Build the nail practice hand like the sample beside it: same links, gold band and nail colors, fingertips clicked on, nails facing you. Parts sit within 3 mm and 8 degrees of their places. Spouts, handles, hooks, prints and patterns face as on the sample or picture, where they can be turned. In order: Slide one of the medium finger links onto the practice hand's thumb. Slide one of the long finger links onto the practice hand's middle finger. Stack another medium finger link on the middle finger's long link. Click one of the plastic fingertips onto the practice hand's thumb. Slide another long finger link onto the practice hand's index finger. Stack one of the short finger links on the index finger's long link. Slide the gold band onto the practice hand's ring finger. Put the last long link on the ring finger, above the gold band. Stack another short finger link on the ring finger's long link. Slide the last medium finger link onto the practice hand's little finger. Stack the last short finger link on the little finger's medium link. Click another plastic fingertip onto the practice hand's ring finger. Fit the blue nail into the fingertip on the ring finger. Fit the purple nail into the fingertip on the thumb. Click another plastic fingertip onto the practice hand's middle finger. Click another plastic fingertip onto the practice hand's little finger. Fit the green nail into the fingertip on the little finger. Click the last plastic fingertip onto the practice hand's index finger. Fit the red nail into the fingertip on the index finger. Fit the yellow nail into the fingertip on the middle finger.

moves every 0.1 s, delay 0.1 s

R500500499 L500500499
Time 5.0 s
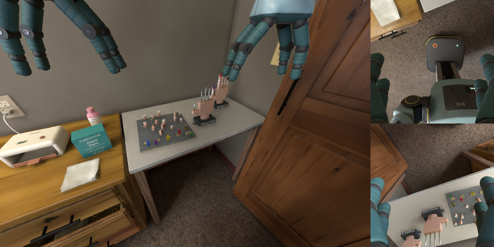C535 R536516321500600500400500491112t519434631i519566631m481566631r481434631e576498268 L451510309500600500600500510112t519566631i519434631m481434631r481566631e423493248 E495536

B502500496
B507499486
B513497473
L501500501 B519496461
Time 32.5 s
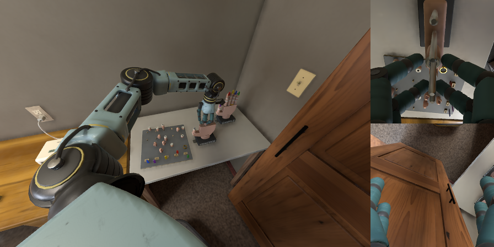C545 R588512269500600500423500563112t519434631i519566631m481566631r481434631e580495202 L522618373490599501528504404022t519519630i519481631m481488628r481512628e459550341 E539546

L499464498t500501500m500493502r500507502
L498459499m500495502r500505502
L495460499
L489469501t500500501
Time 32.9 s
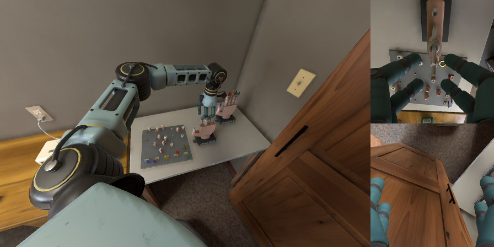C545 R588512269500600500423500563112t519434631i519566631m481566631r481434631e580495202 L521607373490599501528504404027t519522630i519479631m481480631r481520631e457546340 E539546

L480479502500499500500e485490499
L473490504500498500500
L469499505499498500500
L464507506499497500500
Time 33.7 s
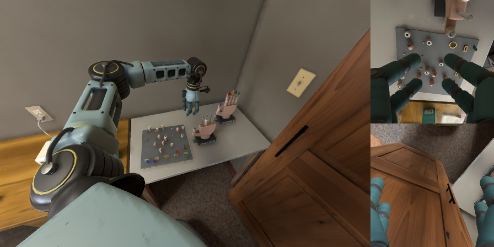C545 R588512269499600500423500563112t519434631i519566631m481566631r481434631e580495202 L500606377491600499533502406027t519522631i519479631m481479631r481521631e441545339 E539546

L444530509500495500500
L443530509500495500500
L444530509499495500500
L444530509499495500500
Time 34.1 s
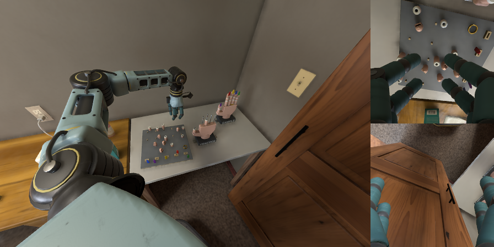C545 R588512269499600500423500563112t519434631i519566631m481566631r481434631e580495202 L480617381491600498539502408027t519522631i519479631m481479631r481521631e427550335 E539546

L444530509500495500500
L443529509500495500500
L443529510500495500500
L444529510500495500500
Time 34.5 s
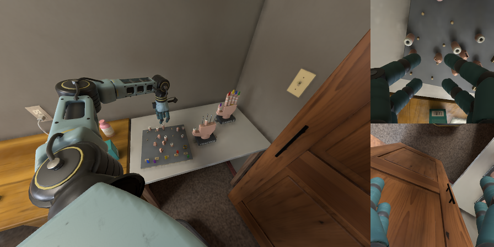C545 R588512269499600500423500563112t519434631i519566631m481566631r481434631e580495202 L461628385492600496544500410027t519522631i519479631m481479631r481521631e417554331 E539546

L444530509500495500500
L446530509500495500500
L449532508500496500500
L460531506e502503502
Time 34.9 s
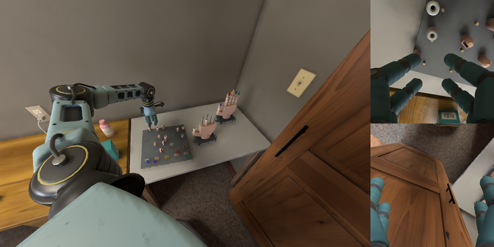C545 R588512269500600500423500563112t519434631i519566631m481566631r481434631e580495202 L442639389493600495550499413027t519522631i519478631m481479631r481521631e413556327 E539546

L473527504501498500500
L486519502
hold
hold
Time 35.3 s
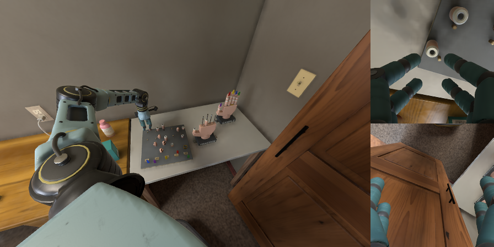C545 R588512269500600500423500563112t519434631i519566631m481566631r481434631e580495202 L432648390493600495552499414027t519522631i519478631m481479631r481521631e414558328 E539546

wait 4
L501499499
hold
hold
L501499498
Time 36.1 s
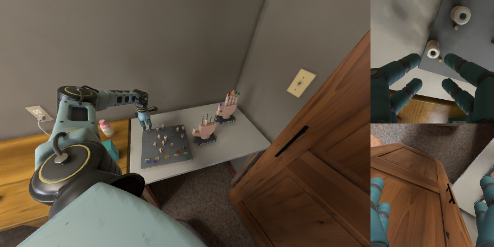C545 R588512269500600500423500563112t519434631i519566631m481566631r481434631e580495202 L432649391493600495552500415027t519522631i519478631m481479631r481521631e414558328 E539546

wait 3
L501503499
L501508499500501501500
L501511499
L500511499
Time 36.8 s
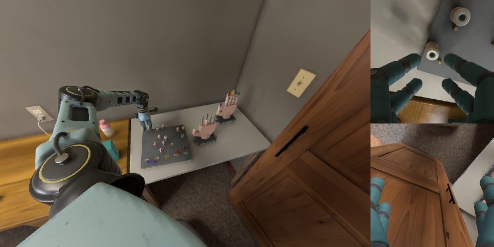C545 R588512269500600500423500563112t519434631i519566631m481566631r481434631e580495202 L433650391493600495552500414027t519522631i519478631m481479631r481521631e415558329 E539546

L500508499
hold
hold
hold
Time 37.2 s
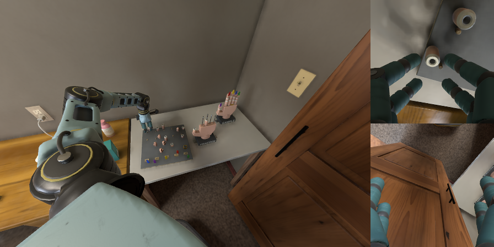C545 R588512269500600500423500563112t519434631i519566631m481566631r481434631e580495202 L433653391492600495551500414027t519522631i519478631m481479631r481521631e417559330 E539546

L500500499t500494500i500505500m500505500r500495500
L500501499
Lt500494500m500505500r500495500
Lt500495500i500505500m500505500r500495500
Lt500498500i500501500m500501500r500499500
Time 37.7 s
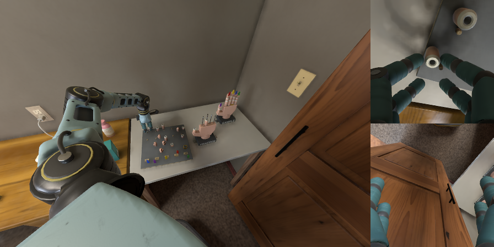C545 R588512269500600500423500563112t519434631i519566631m481566631r481434631e580495202 L433654391492600495551500414017t519516631i519483631m481483631r481517631e417560330 E539546

Lt500495498i500506498m500507498r500493498
Lt500492496i500512495m500512495r500488495
L500498499t500490495i500516493m500515493r500485493
L500493499
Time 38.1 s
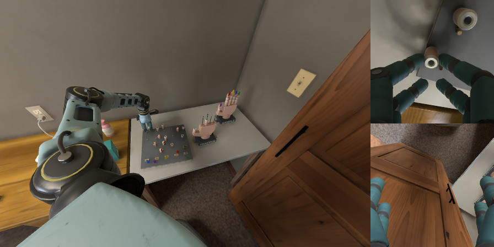C545 R588512269500600500423500563112t519434631i519566631m481566631r481434631e580495202 L433654391492600495551500414013t519513631i519484631m481489630r481511630e417560330 E539546

L501486498t500490497i500517494m500508497r500492497
L503477497
L508470497
L519468495500501500500t500490496i500516494
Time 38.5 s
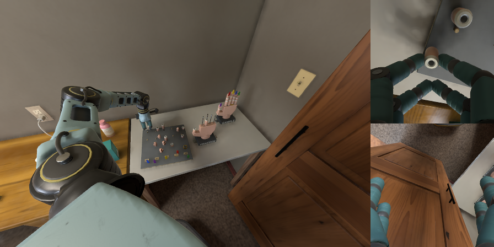C545 R588512269500600500423500563112t519434631i519566631m481566631r481434631e580495202 L433650390492600496551500414012t519513631i519485631m481494628r481506628e415559329 E539546

L532468493500502500500t500492497i500514495m500505498r500495498
L543468491500503500500t500493498i500511496m500503499r500497499
L551467489500504500500t500494498i500510496m500501499r500499499
L554467488500505500500t500495498i500508497m500500499r500500499
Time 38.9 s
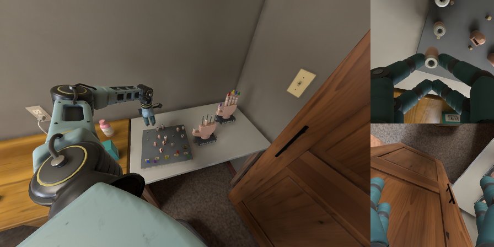C545 R588512269500600500423500563112t519434631i519566631m481566631r481434631e580495202 L442639389492600496549501413012t519513631i519485631m481494628r481506628e413556328 E539546

L555466488499505500500t500496498i500507497m500499500r500501500
L555466488499505500500i500506498m500498501r500502501
L556466488499505500500t500495498i500509497m500501500r500499500e523489513
L556467488500505499500t500492497i500513495m500505498r500495498e526487514
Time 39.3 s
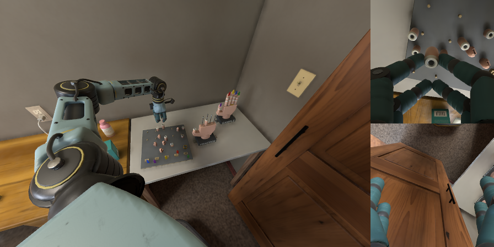C545 R588512269500600500423500563112t519434631i519566631m481566631r481434631e580495202 L461628385491600496544500410013t519514631i519484631m481492629r481508629e417554331 E539546

L556467488500505499500i500514494m500507497r500493497
L555466488500505499500t500491497
L555466488500505500500t500492497m500505498r500495498
L556466488500505500500i500513495
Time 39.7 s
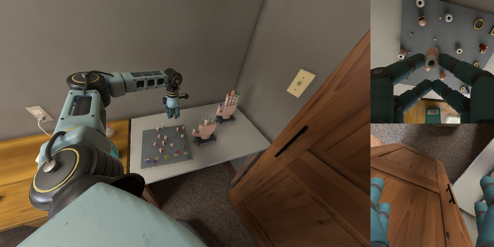C545 R588513269500600500423500563112t519434631i519566631m481566631r481434631e580495202 L481617381492600497539500408012t519513631i519485631m481494628r481506628e426550335 E539546

L556467488500505500500
L556467488500505500500i500512495m500504498r500496498
L555467488500505500500i500512496e546484506
L553468488500504499500t500493498
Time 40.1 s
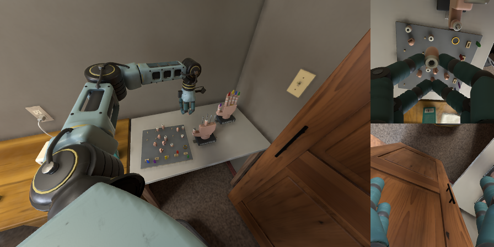C545 R588513269500600500423500563112t519434631i519566631m481566631r481434631e580495202 L500605378491600497533500406012t519513631i519485631m481494628r481506628e440546339 E539546

L550472489500504499500
L541480491
L530488492i500511496m500503499r500497499
L517494495t500493498i500510496m500502499r500498499
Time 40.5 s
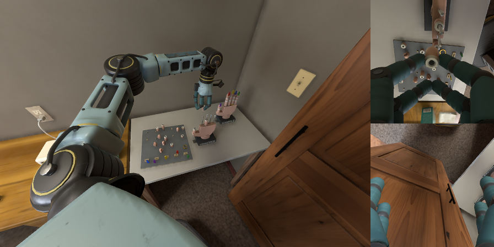C545 R588512269500600500423500563112t519434631i519566631m481566631r481434631e580495202 L517595374491600497528500404012t519514631i519485631m481494628r481506628e454541340 E539546

Lt500494498i500509497m500501500r500499500
Lt500495498i500508497
Lm500499500r500501500
Lt500496498i500507497m500499500r500501500
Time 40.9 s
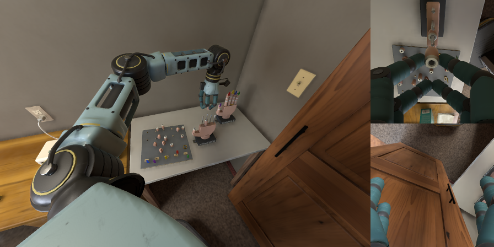C545 R588512269500600500423500563112t519434631i519566631m481566631r481434631e580495202 L522594373491600497528500404012t519514631i519485631m481493629r481507629e458540339 E539546

Lt500496499i500507498
Lt500495499i500508497m500501500r500499500
Lt500492497i500512495m500505498r500495498
L499500499
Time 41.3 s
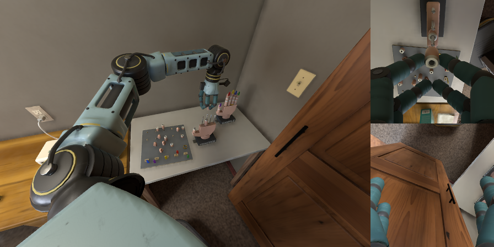C545 R588512269500600500423500563112t519434631i519566631m481566631r481434631e580495202 L522594373491600498528500404013t519514631i519485631m481492629r481508629e458540339 E539546

L498500499t500493498i500511496m500503499r500497499
Lt500495498i500509496m500501499r500499499
Li500509497m500501500r500499500
Lt500495498i500508497m500501500r500499500
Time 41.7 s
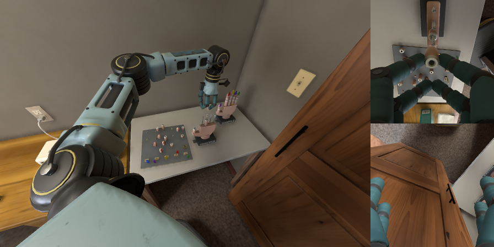C545 R588512269500600500423500563112t519434631i519566631m481566631r481434631e580495202 L522594373491600498528500404012t519514631i519485631m481493629r481507629e458540339 E539546

hold
Lt500494498i500509497
L500503499
L500509498
L500514497500501501500t500495498r500499499
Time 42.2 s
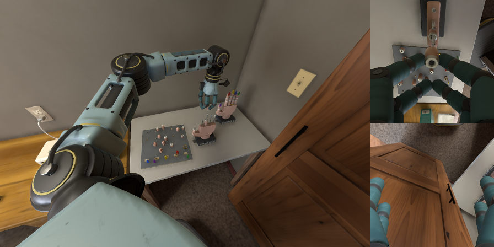C545 R588512269500600500423500563112t519434631i519566631m481566631r481434631e580495202 L522594374491600498528500404012t519514631i519485631m481493629r481507629e458540339 E539546

L500516497
L500517497i500508497m500500499
L499516498m500501499
L499519499t500494498i500510497m500502499r500498499
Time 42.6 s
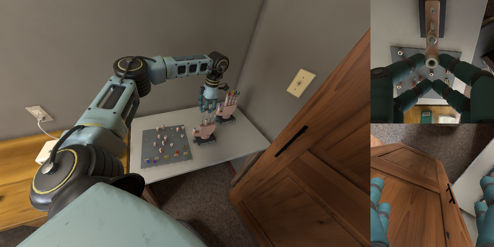C545 R588512269500600500423500563112t519434631i519566631m481566631r481434631e580495202 L522600373490600497527500404013t519514631i519485631m481493629r481507629e458543340 E539546

L499524499t500493498i500512496m500504499r500496499
L499525499t500492497i500513495m500505498r500495498
L500522499
L500515499t500493498i500511496m500503499r500497499
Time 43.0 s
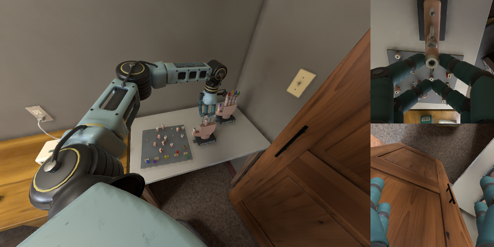C545 R588512269500600500423500563112t519434631i519566631m481566631r481434631e580495202 L522608373490600497527500404012t519514631i519485631m481493629r481506629e458546340 E539546

Lm500502499r500498499
Lt500494498i500510496
Li500509496m500501499r500499499
Lt500495498i500508497r500500499
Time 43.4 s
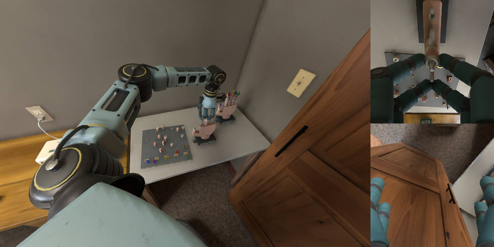C545 R588512269500600500423500563112t519434631i519566631m481566631r481434631e580495202 L522611373491600498527500404012t519514631i519485631m481493629r481507629e458547341 E539546

Lm500499500r500501500
Lt500497499i500506498m500500501r500500501
L499499499t500499499i500502499m500500501r500499500
L499498499t500501500i500499500m500499500r500501500
Lt500503500i500497500m500497500r500503500
L500497499t500505500i500495500m500495500r500505500
L500492498t500507500i500492500m500490501r500510501
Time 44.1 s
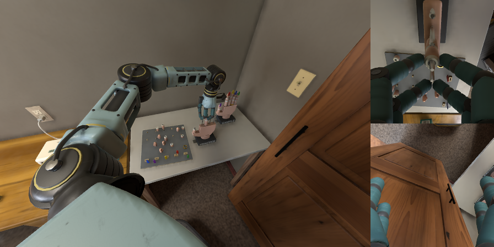C545 R588512269500600500423500563112t519434631i519566631m481566631r481434631e580495202 L522611373491600497527500404017t519516631i519483631m481491629r481509629e458547340 E539546

L499484498t500505500i500496500m500490501r500510501
L498476498i500499500m500492501r500508502
L497472499m500495501r500505501
L492480498500501501500m500497501r500503501
